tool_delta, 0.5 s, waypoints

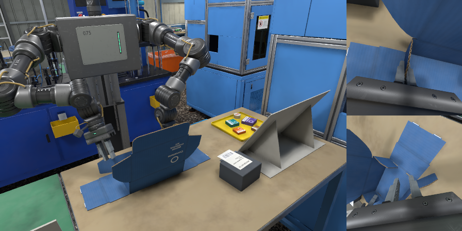R -276 527 751, 33 90 -30, -90 39 19, 25. L -6 597 803, 20 92 -34, -86 0 -51, 2. Base. Camera 633, -2 43 90, 100 4 0

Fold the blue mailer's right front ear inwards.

R460554462465474584500 L487500513500529500499 B500500500
